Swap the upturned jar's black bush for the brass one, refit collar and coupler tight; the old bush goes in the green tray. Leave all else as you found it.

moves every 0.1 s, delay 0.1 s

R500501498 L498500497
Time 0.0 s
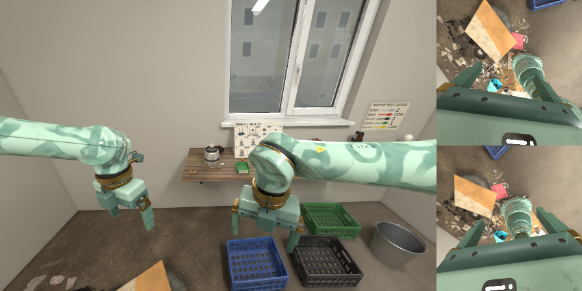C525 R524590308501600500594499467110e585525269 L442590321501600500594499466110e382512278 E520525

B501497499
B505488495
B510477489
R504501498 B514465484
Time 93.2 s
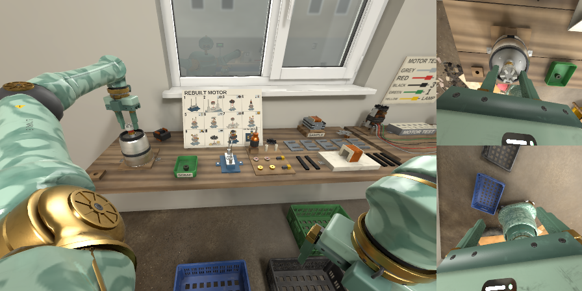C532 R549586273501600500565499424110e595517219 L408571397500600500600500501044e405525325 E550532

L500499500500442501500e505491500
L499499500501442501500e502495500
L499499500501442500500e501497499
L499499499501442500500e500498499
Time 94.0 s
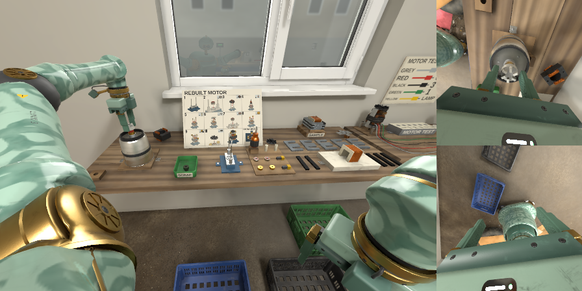C532 R549586273501600500565499424110e595517219 L408571397500600500492500600044e407519325 E550532

L500500500
L500500500500500500460
L500499499500500500460
L500499499500500500467
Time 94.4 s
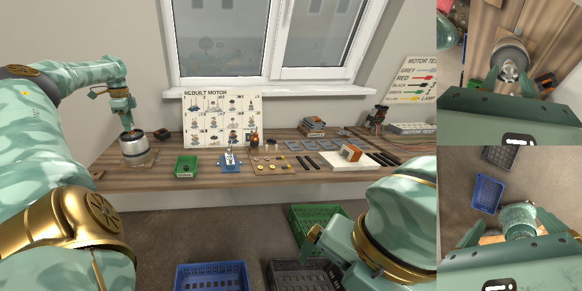C532 R549586273501600500565499424110e595517219 L408571397500600500479500598033e408518325 E550532

hold
L500499499500504500500
L500500499500523499500e495510500
L500500499500544499500
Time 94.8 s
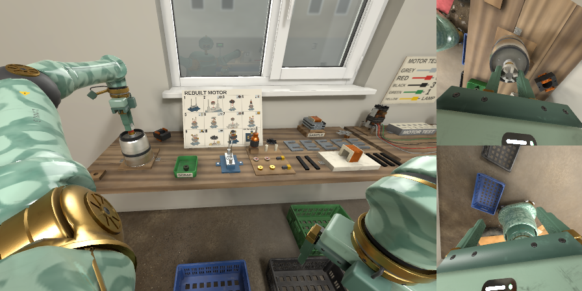C532 R549586273501600500565499424110e595517219 L408571397500600500481500598032e408518325 E550532

L500500499499556499500
L500500500499558499500
L500500500499558499500
L500500500499558499500
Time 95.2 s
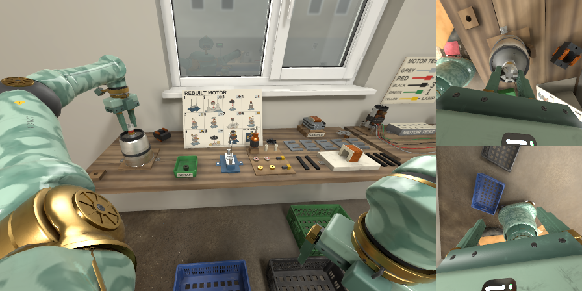C532 R549586273501600500565500424110e595517219 L408571397500600500550500587032e405524325 E550532

L500500500499559499500
L501500500499558500500e499516503
L501500500499558500500
L501500500499558499500
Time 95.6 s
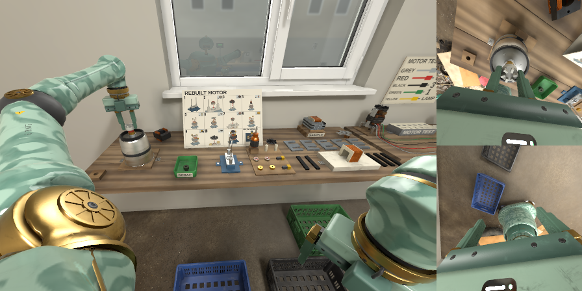C532 R549586273501600500565500424110e595517219 L408571397500600500598500522032e404530326 E550532

L501500500499559499500
L502500501499559499500
L502500501499558499500
L502500500499558499500
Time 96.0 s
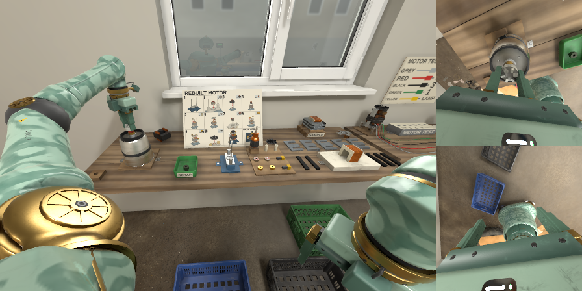C532 R549586273501600500565500424110e596517219 L407571397499600500582501443032e404534327 E550532

L502500500498559498500
L503499500498559498500
L503499500498559499500
L503499500498558499500
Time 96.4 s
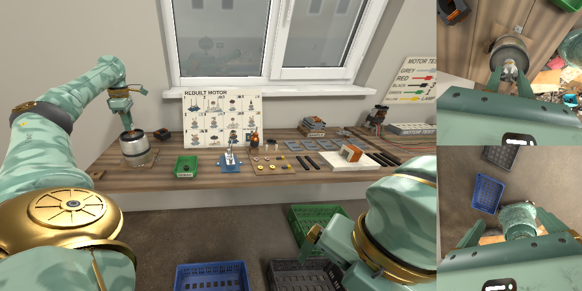C532 R549586273501600500565499424110e596517219 L407571397499600501513501401032e405535327 E550532

L503499500498558499500
L503499500498558499500
L503499500498558499500
L503499499498558500500
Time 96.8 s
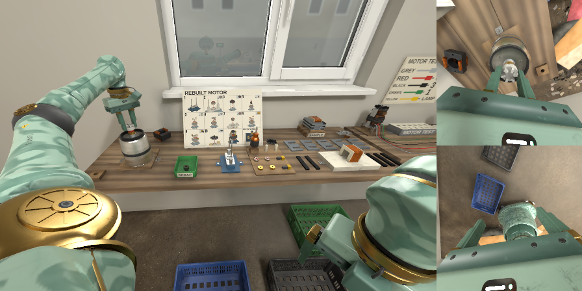C532 R549586273501600500565499424110e596517219 L407571397500600501435501424032e405537328 E550532

L503499500499559500500
L503499500499559500500
L502499500499558500500e502506503
L502499500499555500500
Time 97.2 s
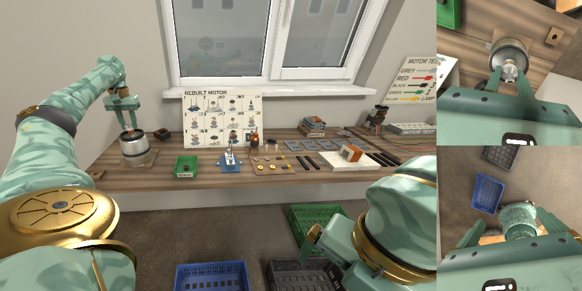C532 R549586273501600500565499424110e596517219 L407571397500600501400500497032e405538328 E550532

L502499500499536500500
hold
hold
hold
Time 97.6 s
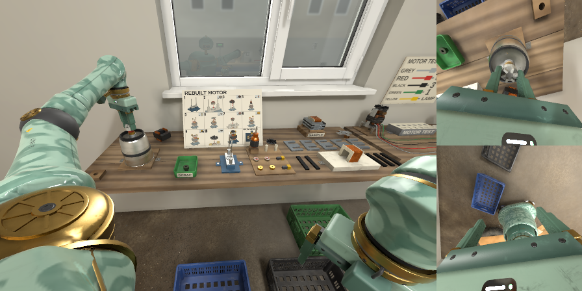C532 R549586273501600500565499424110e596517219 L407571397499600500412499547032e406539329 E550532

L502499500500500499511
hold
hold
hold
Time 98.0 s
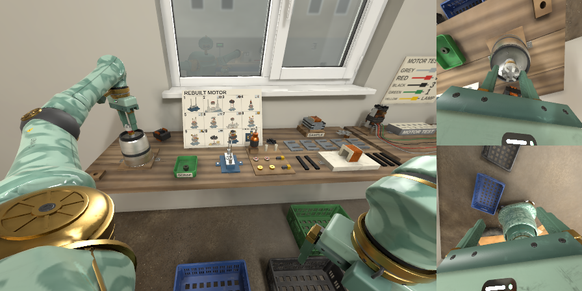C532 R549586273501600500565499424110e595517219 L408571397500600500412500548043e405539329 E550532

L499500499500487500500
L500500499500465501500
L500499499501449501500
L500499499501443501500
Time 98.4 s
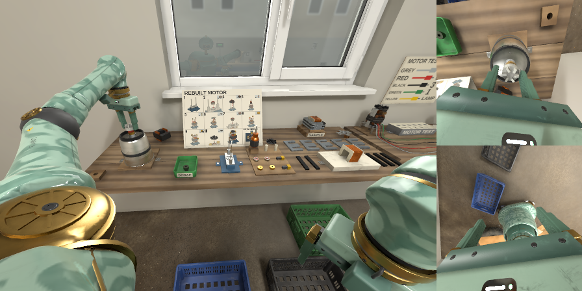C532 R549586273501600500565499424110e595517219 L408571397500600500402500518043e406539329 E550532

L499499499501441500500
L499500499501442500500
L500500499501442500500
L500499500501441501500e501501501
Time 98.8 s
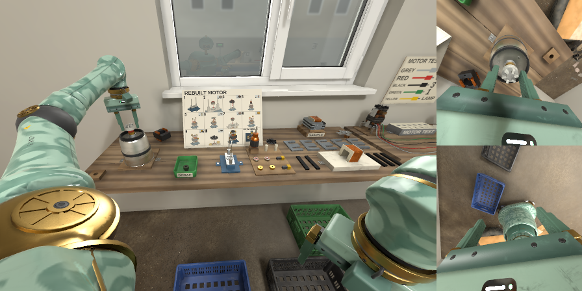C532 R549586273501600500565499424110e595517219 L408571397500600500420500440043e405537328 E550532

L500499500500441501500
L500500500501442500500
L499500499501442500500
L499499499501442501500
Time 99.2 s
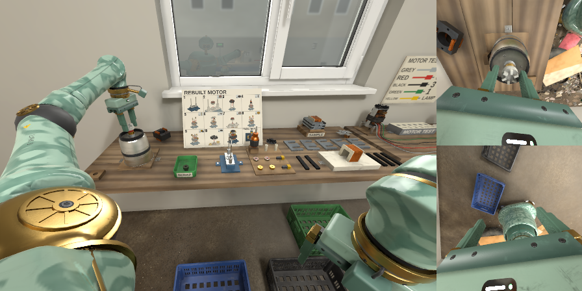C532 R549586272501600500565499424110e595517218 L408571397500600500492500400043e405537328 E550532

L500499499500442501500
L500500499501442500500e499497500
L499499499501442500500
L500499499501442500500
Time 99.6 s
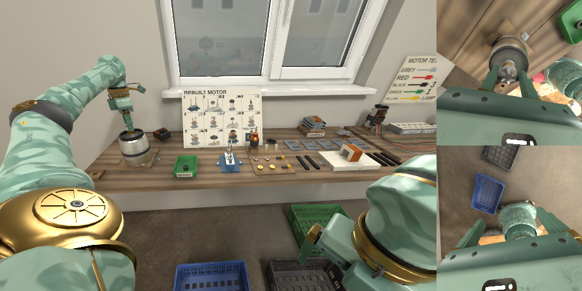C532 R549585272501600500565499424110e595517218 L407571397500600500568500427043e404534327 E550532

L500499500500442501500
L499500499501442501500
L499500499501442500500e498492497
L499499499501442500500
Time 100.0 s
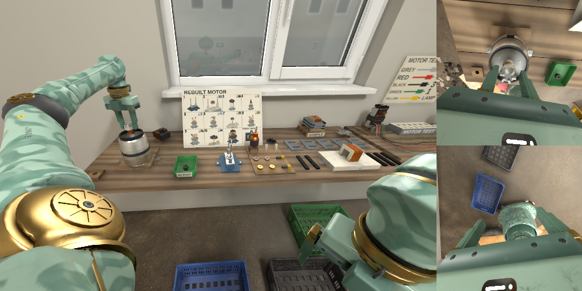C532 R549585272501600500565499424110e595517218 L407571397499600500600501501043e404531327 E550532

L500499500501443500500
L500500500501442501500
L500499499501442501500
L499499499501441500500
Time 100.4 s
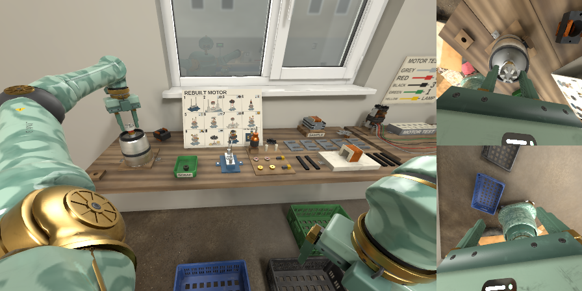C532 R549586272501600500565499424110e595517219 L408571397500600500566500575043e405527326 E550532

L499499499501442500500e504486500
L500499500501443500500
L500499500501455500500
L500499499500477500500
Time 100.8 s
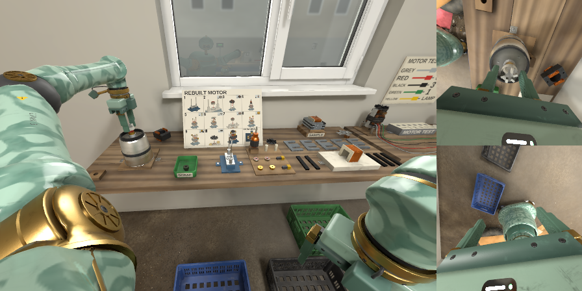C532 R549586273501600500565499424110e595517219 L408571397500600500491500600043e407521325 E550532

L500499499500493500500
hold
L499499500500501500460
L499499499500501500460
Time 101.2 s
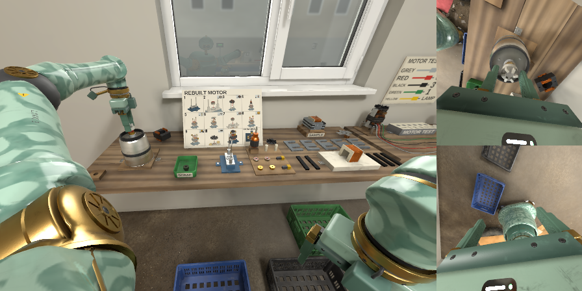C532 R549586273501600500565499424110e595517219 L408571397500600500479500598043e407519325 E550532

L500500499500500500460
L500500499500500500490
L500500499500513500490
L500500499500535500490
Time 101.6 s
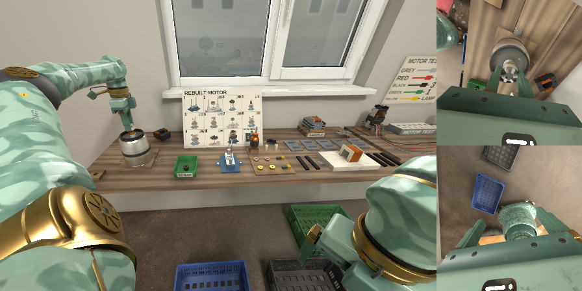C532 R549586273501600500565499424110e595517219 L408571397500600500480500598033e407519325 E550532

L500500499500552499500
L500500499499558499500
L501500500499559499500e496519503
L501500500499559499500
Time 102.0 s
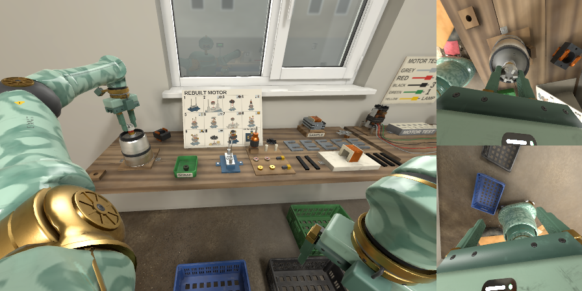C532 R549586273501600500565500424110e595517219 L408571397500600500550500587033e405523325 E550532

L501500500499558499500
L501500500499558499500
L501500500499558499500
L501500500499558499500
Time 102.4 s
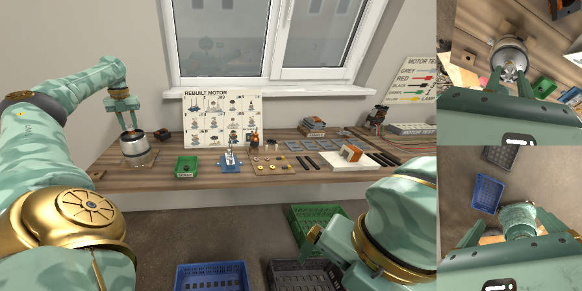C532 R550586273501600500565499424110e596517219 L408571397500600500598500522033e404530326 E550532

L501500500499559499500e501513503
L502500500499558499500
L502500500499559499500
L502500500499558499500
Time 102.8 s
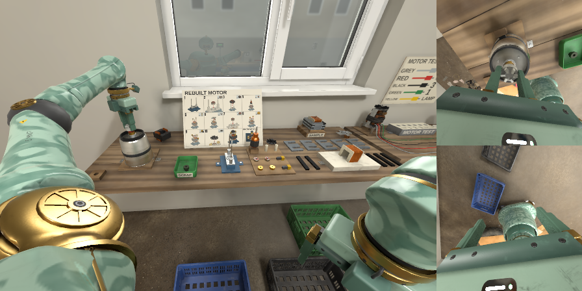C532 R550586273501600500565499424110e596517219 L407571397499600500582501443033e405534327 E550532

L502500500499559499500
L502500500499559498500
L503500500498559498500
L503500500498559499500
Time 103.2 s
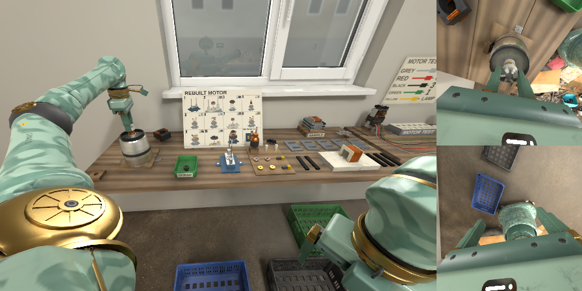C532 R550586273501600500565499424110e596517219 L407572397499600501513501401033e404535327 E550532

L503500500498558499500
L503499500498559499500
L502499500498558499500e504507505
L502499500498559499500
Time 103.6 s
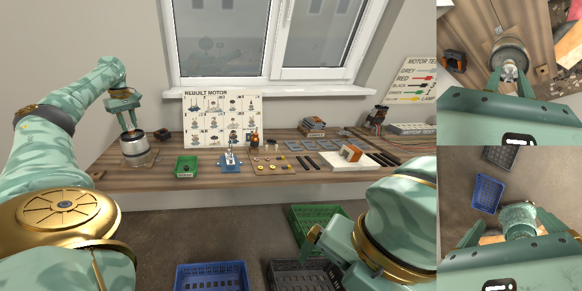C532 R550586273501600500565499424110e596517219 L407572397500600501435500424033e405537328 E550532

L502499500499558499500
L502499500499558500500
L502499500499558500500
L502499500499559499500
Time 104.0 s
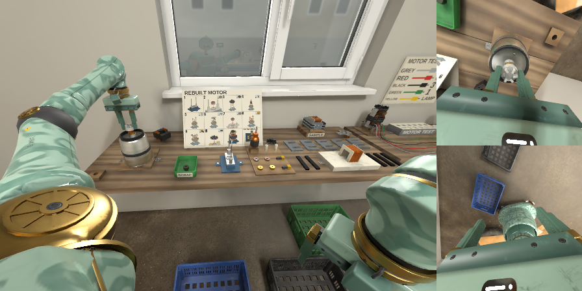C532 R549586273501600500565499424110e596517219 L407572397500600500400500496033e405538328 E550532

L502499500499547499500
L502499500500524499500
L502499500500507499500
hold
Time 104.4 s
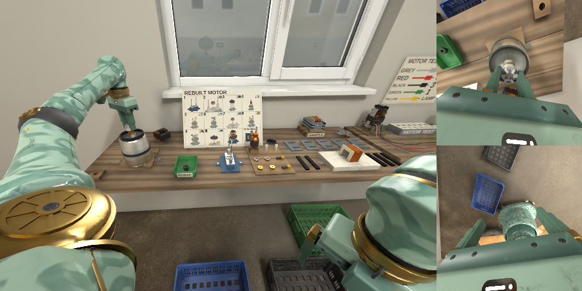C532 R549586273501600500565499424110e595517219 L407572397499600500412499547033e405539328 E550532

hold
L502499500500500499511
hold
hold
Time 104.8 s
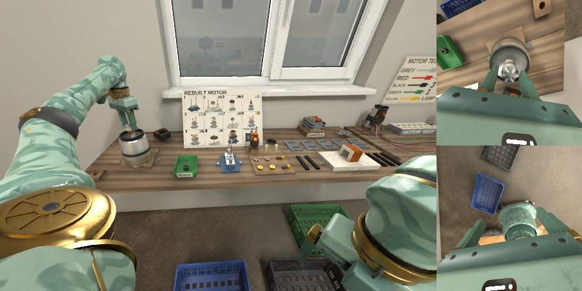C532 R549586273501600500565499424110e595517219 L408571397500600500412500548044e405539328 E550532

L500500499500499500500
L500500499500487500500
L500499499500465500500
L499499500501449500500
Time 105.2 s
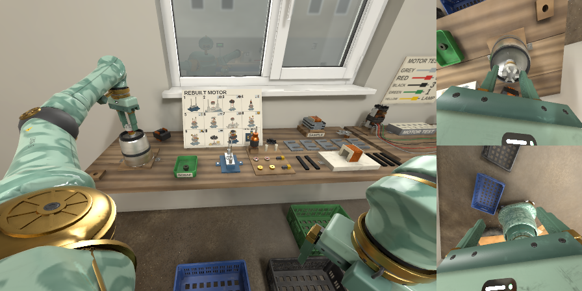C532 R549586273501600500565499424110e595517219 L408572397500600500407500536044e405538328 E550532

L500500500501443501500e500501500
L500499499501442501500
L500499499501441501500
L499499499501442500500
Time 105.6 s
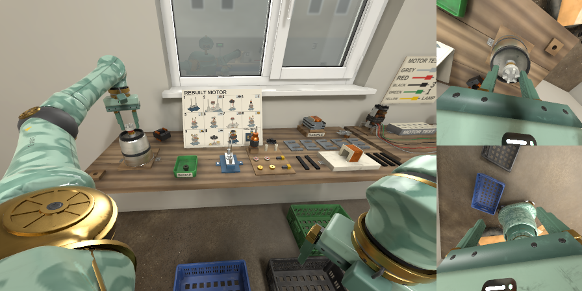C532 R549586272501600500565499424110e595517219 L408571397500600500410500457044e405538328 E550532

L499500499501442500500
L500500500500442500500
L500500500500442501500
L500500499501442501500e499500500
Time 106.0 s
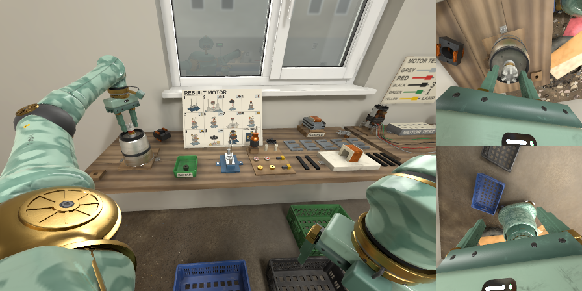C532 R549586272501600500565499424110e595517219 L408571397500600500471500404044e405537328 E550532

L500499499501442501500
L499499499501442500500
L500500499500442500500
L500499499501442501500
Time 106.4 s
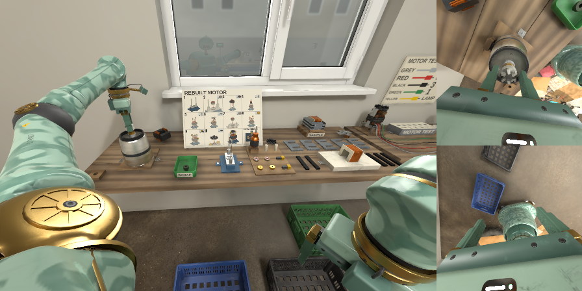C532 R549586272501600500565499424110e595517219 L408572397500600500551500414044e405536328 E550532

L499499500501442501500
L499499500501442500500
L500500499501442500500
L499499499501442501500e499492498
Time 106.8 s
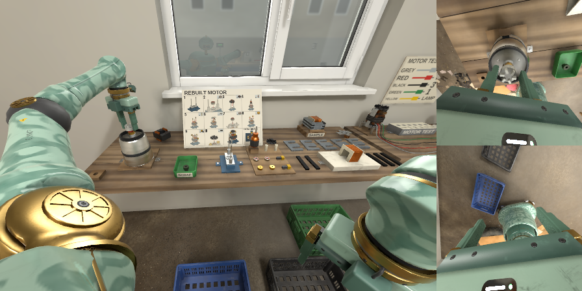C532 R549586272501600500565499424110e595517219 L408571397500600500598500480044e405533327 E550532

L500499499501442500500
L500500499501442500500
L499500499501441500500
L500499500501442500500
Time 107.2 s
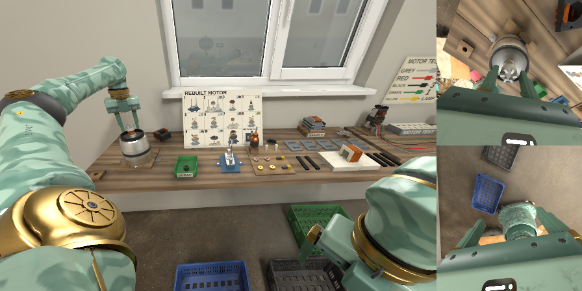C532 R550586273501600500565499424110e595517219 L408572397500600500581500559044e404529326 E550532

L500498500501442500500
L500499500500442501500e505489499
L499499499500441501500
L499499499501454500500
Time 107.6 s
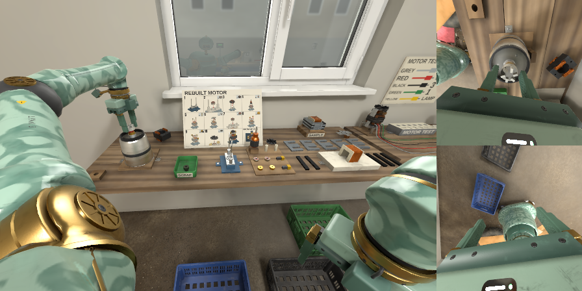C532 R549586273501600500565499424110e595517219 L408572397500600500511501599044e406523326 E550532

L499499499501476500500
hold
hold
L500499500500501500460
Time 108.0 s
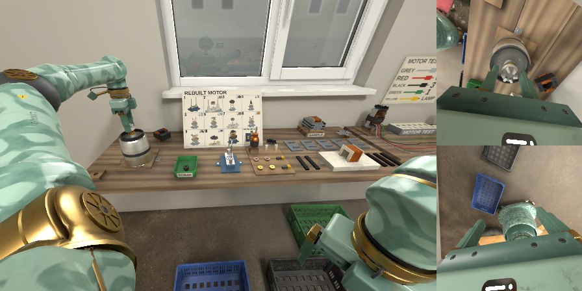C532 R549586273501600500565499424110e595517219 L408572397500600500479500598044e407520325 E550532

L500499500500501500460
L500499499500500500460
L500500499500500500490
L500500499500512500490
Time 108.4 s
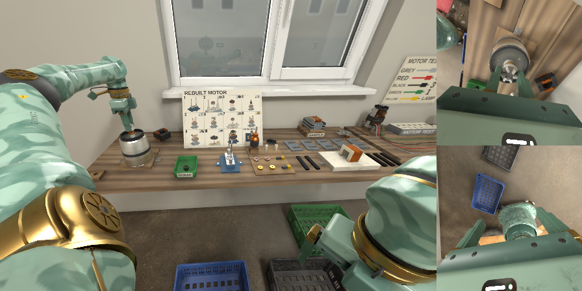C532 R549586273501600500565499424110e595517219 L408572397500600500479500598033e407520325 E550532

L500500499500535499490
L500500499499552499500
L500500499499558499500
L500500500499558499500
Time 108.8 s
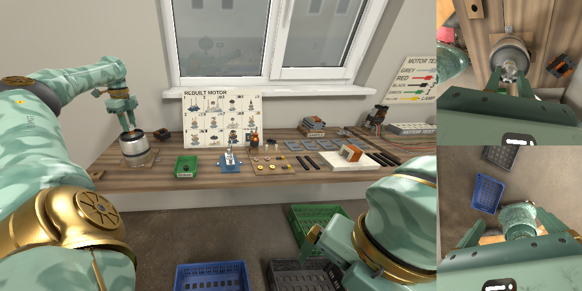C532 R549586273501600500565500424110e595517219 L408572397500600500530500595033e406523325 E550532

L500500500499559499500
L500500500499558500500e499516505
L501500500499558500500
L501500500499558500500
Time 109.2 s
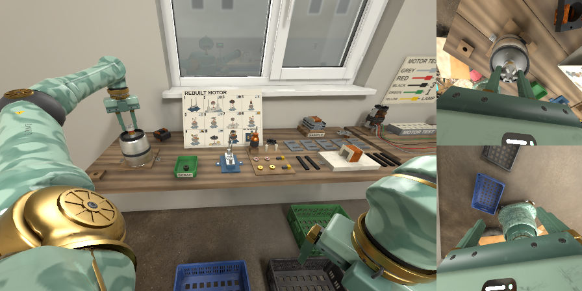C532 R549586273501600500565500424110e595517219 L408572397500600500591500542033e404529326 E550532

L501500500499559499500
L501500501499559499500
L502500501499558499500
L502500501499558499500
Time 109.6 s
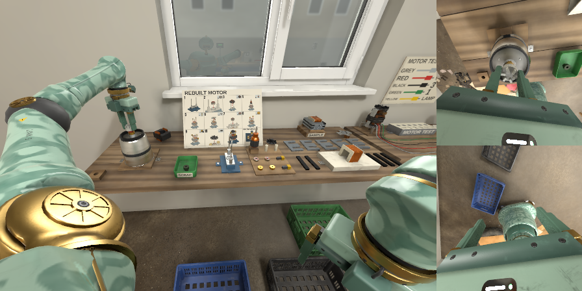C532 R549586273501600500565500424110e595517219 L407572397499600500592500460033e404533327 E550532

L502500501499558498500
L502500501499559498500
L503500500499559498500e501509503
L503500500499558498500
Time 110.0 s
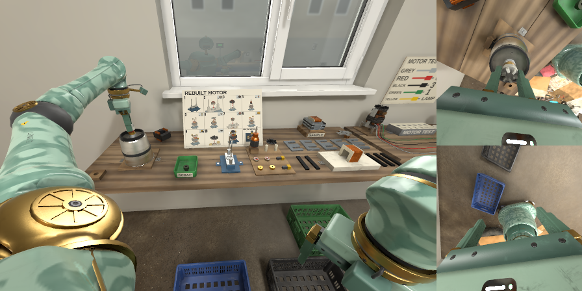C532 R549586273501600500565500424110e596517219 L407572397499600500533501406033e405535328 E550532

L503500500498559498500
L503500500498559499500
L503500500498559499500
L503500500498558499500
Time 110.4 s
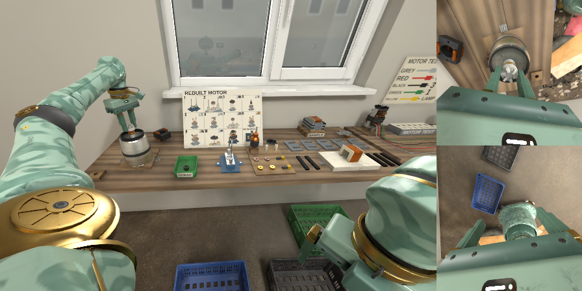C532 R549586273501600500565499424110e596517219 L407572397499600501452500412033e405537328 E550532

L503500500498558499500
L503499500499559499500
L503499499499560499500
L502499499499559499500
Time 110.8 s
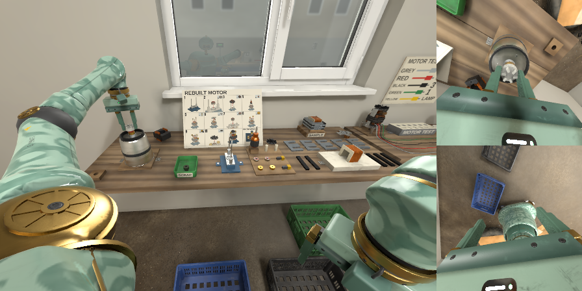C532 R549586273501600500565499424110e596517219 L407572397500600500403500476033e405538328 E550532

L502499499499559499500
L502499500499546499500
L502499500499524499500
hold
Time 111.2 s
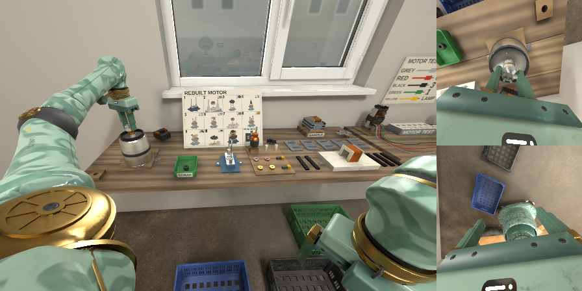C532 R549586273501600500565499424110e596517219 L407572397499600500411499545033e405539328 E550532

hold
hold
L502499499500500499511
hold
hold
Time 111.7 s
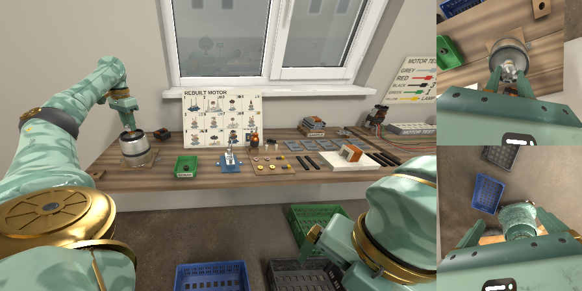C532 R549586273501600500565499424110e595517219 L407572397499600500412499547034e405539328 E550532

hold
L500500500500487500500
L500500500501465500500
L500500500501449501500
